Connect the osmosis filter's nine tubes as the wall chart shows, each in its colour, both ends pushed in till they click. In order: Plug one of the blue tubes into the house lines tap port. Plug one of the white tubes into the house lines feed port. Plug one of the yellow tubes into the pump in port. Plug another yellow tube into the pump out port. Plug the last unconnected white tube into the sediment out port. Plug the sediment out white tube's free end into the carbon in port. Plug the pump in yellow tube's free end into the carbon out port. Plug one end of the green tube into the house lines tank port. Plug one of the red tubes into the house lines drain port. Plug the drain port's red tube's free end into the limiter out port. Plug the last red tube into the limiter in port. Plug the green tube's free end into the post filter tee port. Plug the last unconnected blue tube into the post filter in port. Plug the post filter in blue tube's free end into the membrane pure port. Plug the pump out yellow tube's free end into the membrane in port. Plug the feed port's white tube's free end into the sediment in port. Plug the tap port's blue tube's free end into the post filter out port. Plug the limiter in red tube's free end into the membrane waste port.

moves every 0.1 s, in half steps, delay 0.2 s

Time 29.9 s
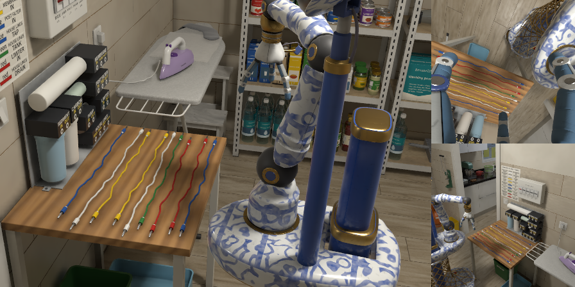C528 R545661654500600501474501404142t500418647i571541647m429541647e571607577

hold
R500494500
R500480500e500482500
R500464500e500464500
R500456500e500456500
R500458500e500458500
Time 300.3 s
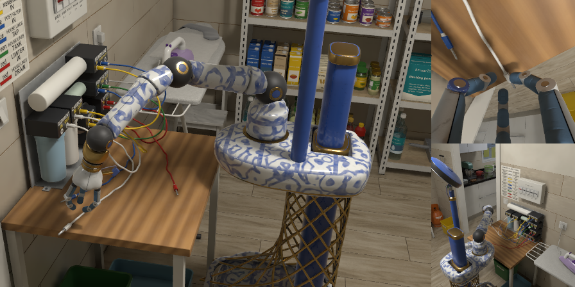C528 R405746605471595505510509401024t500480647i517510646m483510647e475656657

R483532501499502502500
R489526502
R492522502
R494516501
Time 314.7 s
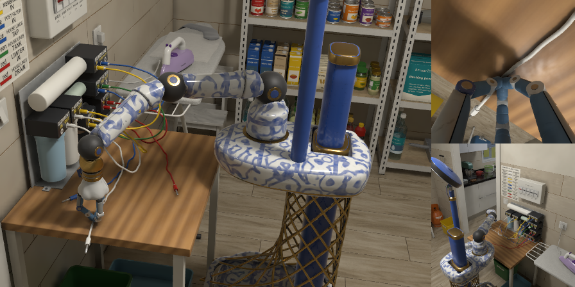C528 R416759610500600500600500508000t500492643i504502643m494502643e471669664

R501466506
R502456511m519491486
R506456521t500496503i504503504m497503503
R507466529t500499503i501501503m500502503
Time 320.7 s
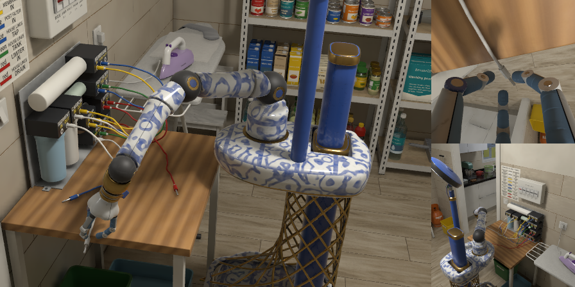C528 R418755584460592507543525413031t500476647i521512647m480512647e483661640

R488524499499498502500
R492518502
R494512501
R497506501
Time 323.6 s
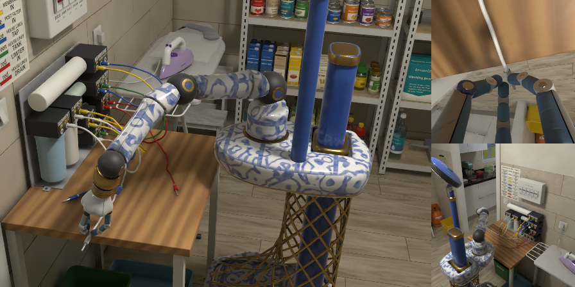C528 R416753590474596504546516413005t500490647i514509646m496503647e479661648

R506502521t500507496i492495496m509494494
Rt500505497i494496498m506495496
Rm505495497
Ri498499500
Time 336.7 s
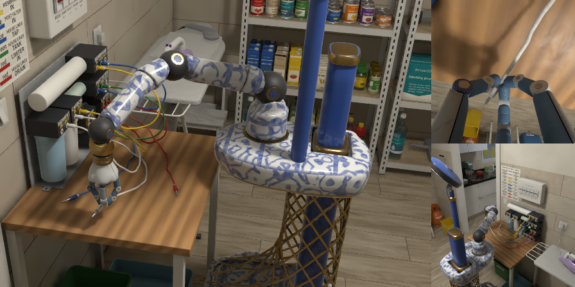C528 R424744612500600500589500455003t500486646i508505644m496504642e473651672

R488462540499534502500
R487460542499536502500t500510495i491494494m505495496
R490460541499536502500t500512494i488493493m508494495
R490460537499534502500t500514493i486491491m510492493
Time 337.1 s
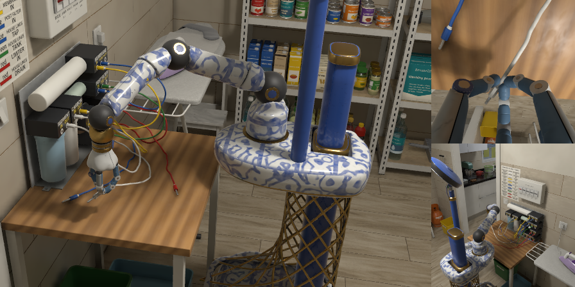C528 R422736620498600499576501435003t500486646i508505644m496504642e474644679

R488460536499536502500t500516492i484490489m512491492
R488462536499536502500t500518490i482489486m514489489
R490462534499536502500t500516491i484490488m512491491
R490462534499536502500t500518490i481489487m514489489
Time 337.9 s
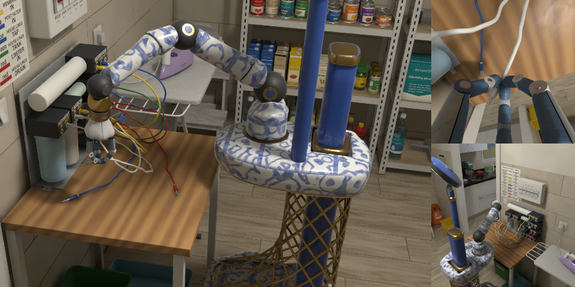C528 R416719636494600499531501405002t500488646i507504644m497505642e481631686

R488462533498534503500t500516491i483490488m512490491
R488462533499534502500t500515492i485491489m510491492
R487464534499534502500t500509496i492495495m503495498
R483472532499530502500
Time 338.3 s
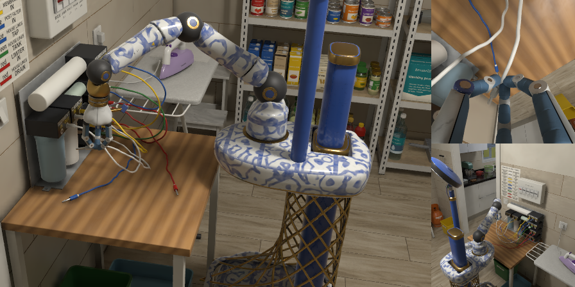C528 R414710644492600500504501400002t500487646i508504644m497504642e484626689

R480480527499524502500
R475492519502516501500
R472502513502508501500
R478506507t500499500i501501502m494501504
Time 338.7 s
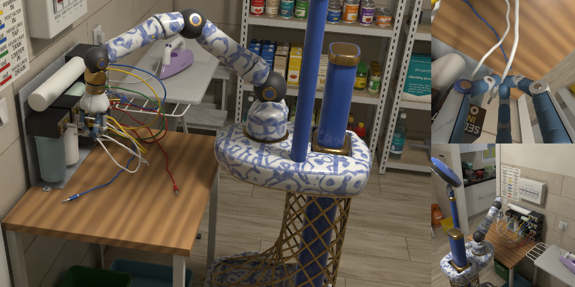C528 R410705650491600501482500402002t500487646i508505645m497504643e484626689

R486506503i499499502m497499504
hold
Ri496497500m501498502
R500500500i495497499m504498500
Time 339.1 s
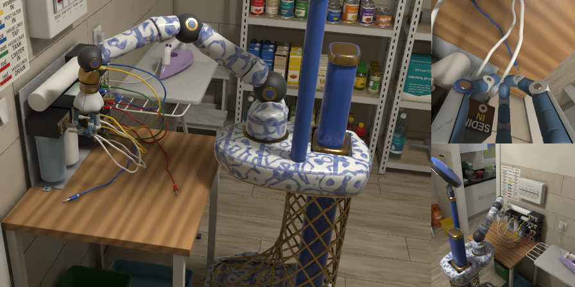C528 R405706652491600502480500402005t500486647i509505647m493504646e482629689

Ri495497499m505497499
Ri498499499m502499499
Rt500508497i488494493m512494493
Rt500502500i496499499m502500499
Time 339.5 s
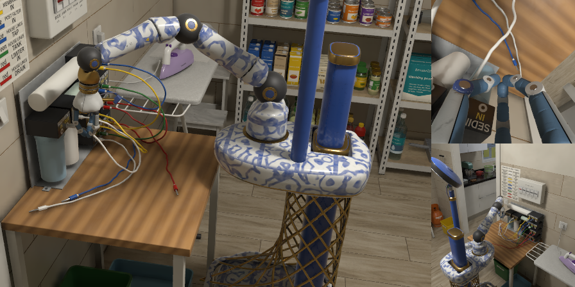C528 R405706651491600502480500402002t500486646i507503648m494502648e482629689

Rt500504501 B500501500
Rt500503501 B500500500
Rt500505500
Rt500506499
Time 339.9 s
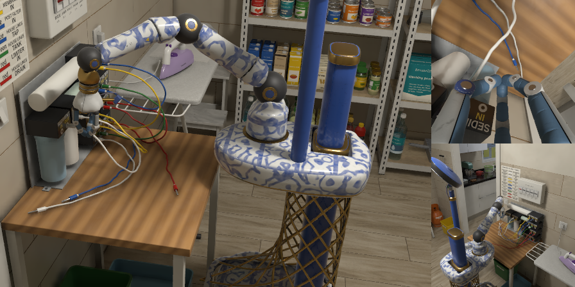C528 R405706651491600502480500402001t500489647i507502648m494502648e482629688

Rt500507496i489494493m511495494
Rt500514491i480489485m520489486
Rt500521486i472484477m528484477
Rt500520487i473485478m527485478
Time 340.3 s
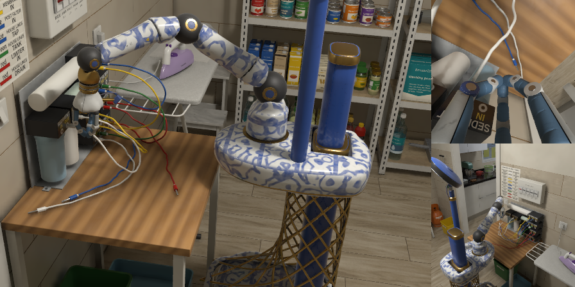C528 R405706651491600502480500402000t500492646i506503647m494503647e482629689

Rt500519488i474485478m526485478
Ri475485479m525485479
Rt500518488m524485479
Ri476485479
Rt500517488m523486479
Ri477486479
Rt500517488i478486479
Rt500516488m522487480
Rt500514490i482488483m519489483 B500501500
Rt500507495i489492491m511493491 B503508500
Rt500501499i498497498m503499498 B507520500
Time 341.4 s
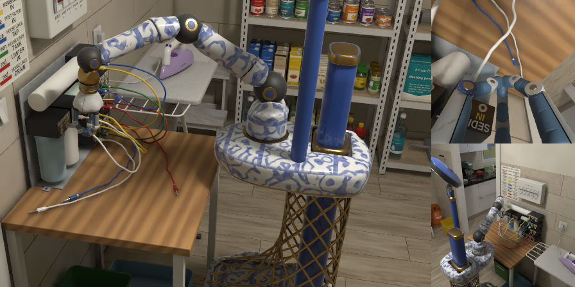C528 R405706651491600502480500402000t500492644i505501645m495501645e482629688

Rt500499500i500498499m501500500 B511533500
B514543500
B516548499
B516550499
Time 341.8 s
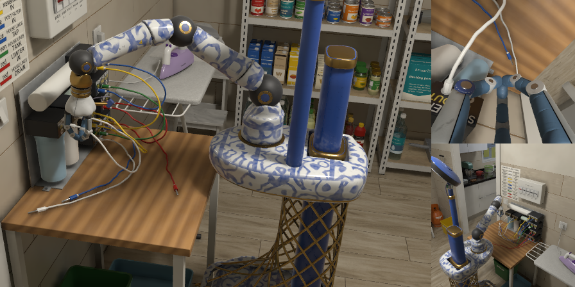C528 R398706639490600502480500402001t500490645i507501645m493502646e475629676

B515547500
B513539500
B510528500
Ri498497499m503499499 B505514500
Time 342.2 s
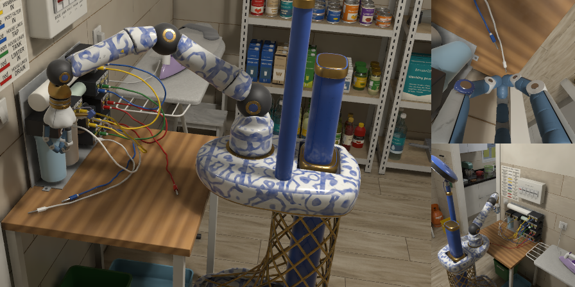C528 R388706620491600502480500402001t500490645i507501645m493502646e465629657

Rt500502500
hold
hold
Ri497497498m503499498
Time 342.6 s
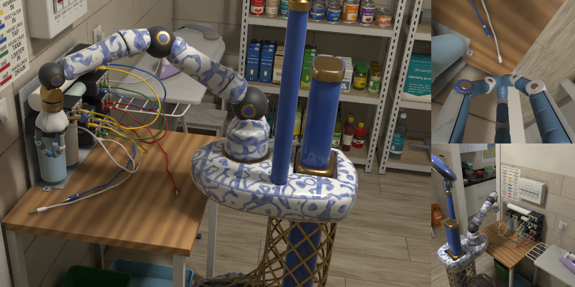C528 R386706617490600502480500402001t500489645i508501646m494502646e463629654

hold
Rm504499498
Rt500503499
hold
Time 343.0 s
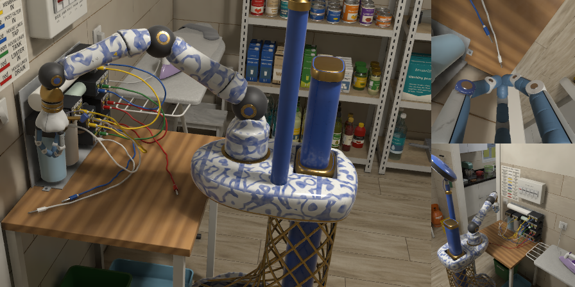C528 R386706617491600502480500402000t500490645i508501646m494502646e463629654

hold
R499504502500496500500t500502499m503499499
R498512503501490498500t500497500i503500500m498502500
R496524507501482498500t500491501i511505501m491507501
R493534507501476498500t500488501i514507501m487509501
R491542511502470497500
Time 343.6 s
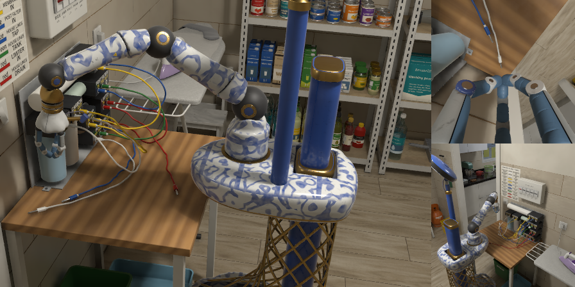C528 R386708618491600502486501401002t500489646i509501646m493503646e462631655

R489548512502466497500t500496500i506505500m493504500
R488552514501466496500i501503500m498501500
R486550514502468497500i499502500
R486550514501470498500t500501500i498501500
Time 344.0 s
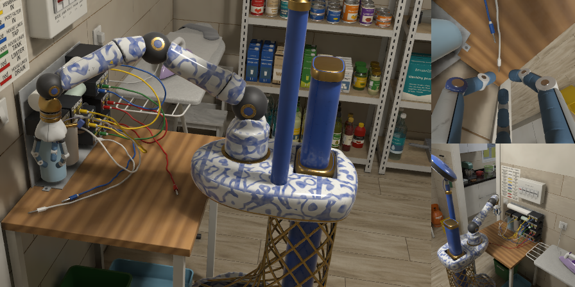C528 R384720621494600501513502401028t500478646i521508646m481511647e458638657

R486548514501470498500
R486550514501470498500m501499500
R484552513501472498500i499500500
R485550512501478498500
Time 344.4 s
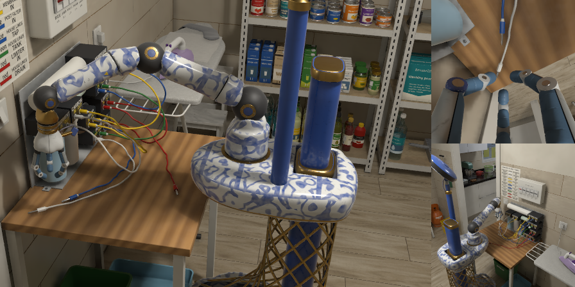C528 R381730624495600500533502406026t500479646i519509646m482511647e454647658

R489544509501482498500i499500500
R494532506t500501500
R498520503502496501500
hold
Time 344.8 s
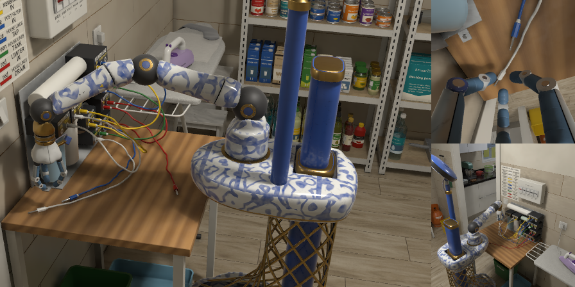C528 R378740626497600500548502412025t500479646i518509646m482510647e451655657

R500502500i499501500
hold
hold
R502510494
R502522487
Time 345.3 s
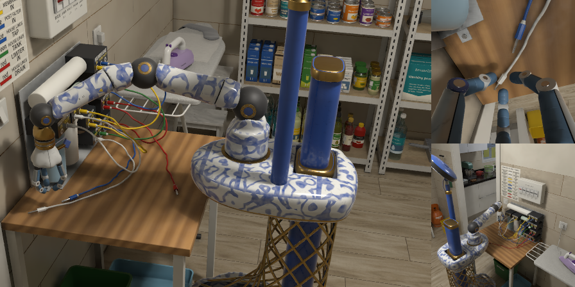C528 R378742626497600501549503413024t500480646i517510646m482510647e451655657

R503534478497502501500
R504542476
R505540482500502500500
R501532488
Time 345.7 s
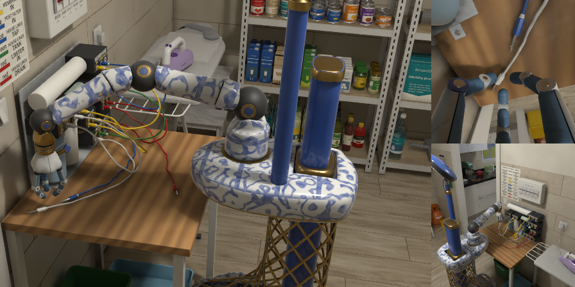C528 R378748623497600500548502412024t500480646i517510646m483510647e450660655

R502528494
R501524498
R500518500
R497514501t500502500i498499500m502498500
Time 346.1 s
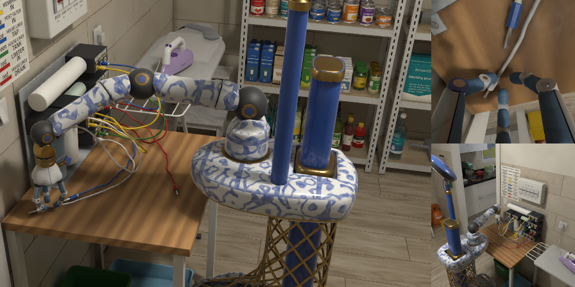C528 R379756620497600500547502412024t500480646i517510646m483510647e449664653

R499512502t500504500i496497500m504497500
R500512500t500504500m504497500
R500508500t500501500i499499500m502499499
R500508500t500505498i493496497m508496496
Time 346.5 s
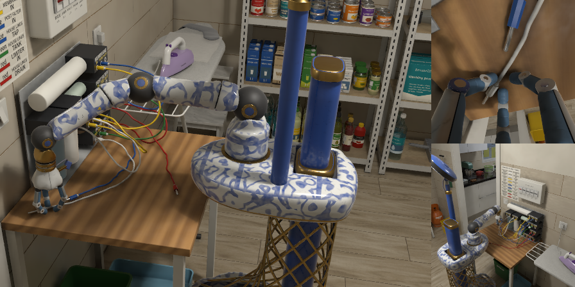C528 R378759621497600500547502412019t500483646i515509646m485508647e449666653

Rt500513494i484491491m517491490
Rt500519490i477487485m524486484
hold
Rt500517491i482489487m512490491
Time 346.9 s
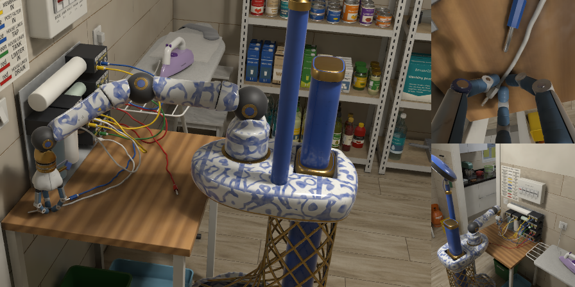C528 R378759621496600500547502412004t500487645i509505644m495505642e449666653

R504496498
R506484499
R507466500t500514492i484491489m510491493
R510448499t500509496i491494495m503495498
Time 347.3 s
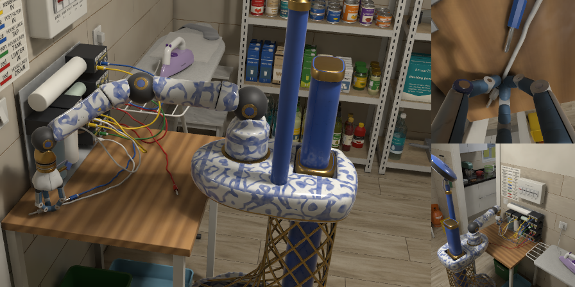C528 R379758620496600500547502412001t500488645i508505644m498504641e449665653

R510448499t500506497i494496497m500497500
R508458498
R506472499t500507497i493496496
hold
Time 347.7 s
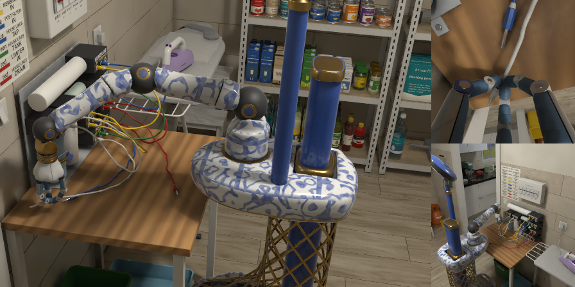C528 R380748620496600500547502412002t500487645i509505644m498504641e451656655

hold
Rt500508496m502496499
Ri492495496
R504496501500502500500
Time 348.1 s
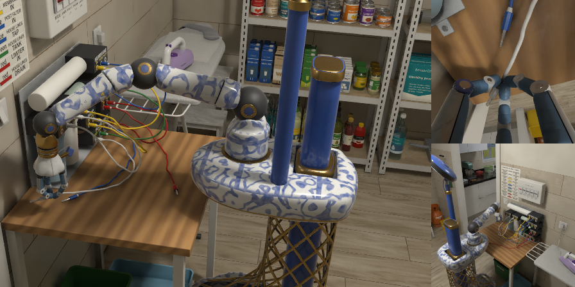C528 R381746620496600500547502412002t500487646i509505644m497504641e451655656

R511488502500506500500
R523476506500510500500
R538464508500514500500
R549454513498518499500t500510495i491494494m503496498
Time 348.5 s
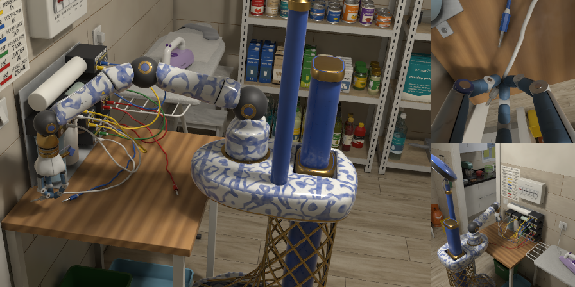C528 R383744620496600500545502410002t500487646i508505645m498504642e453651657

R556446518498522499500t500512494i488493492m506494496
R558442524498526499500t500514493i486492491m508493495
R560440533498528499500t500515492i484490489m510492493
R554442541498528499500t500517491i482489487m512490491
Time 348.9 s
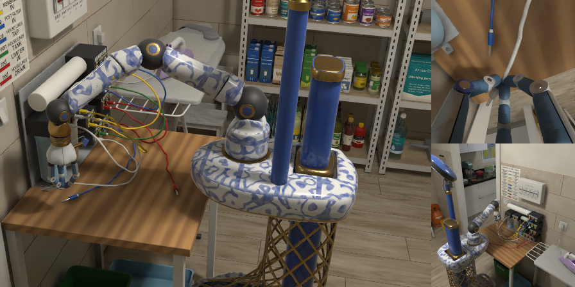C528 R394734623496600500531502405002t500487646i508505645m498504642e460635664

R548444547498528499500t500519489i479488485m514489489
R543444550499528497500
R536444555499528497500
R528444559498528499500t500519489m515489488
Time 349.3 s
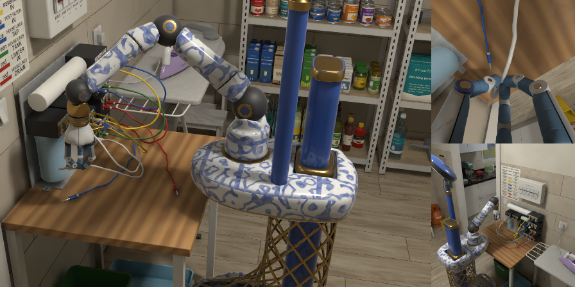C528 R405721633495600500510501400001t500488646i508505645m498504642e473620671

R521444562498528499500
R510452557501526498500
R497464548501522498500i479488484
R484480535498514499500t500517491i482490487m512490491
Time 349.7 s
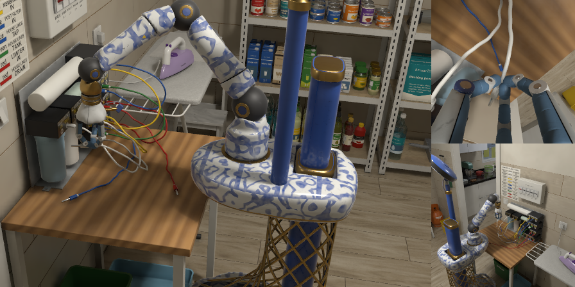C528 R411708646495600500488500401001t500488646i508504645m498504642e483611674

R478494522500508500500t500511495i489494493m505494497
R481504511t500508496i492495495m502496498
R485504504t500509496m503495498
R490502501i491495495
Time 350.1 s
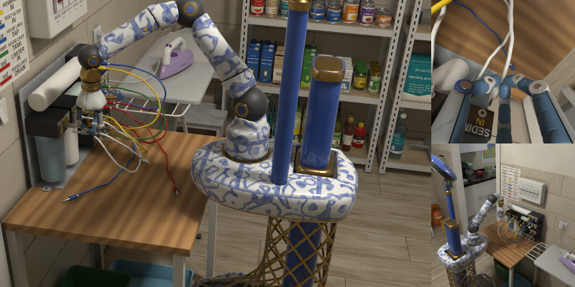C528 R407705652495600501479500402002t500488646i508505645m498504642e482613676

R497502501
R500500500
hold
hold
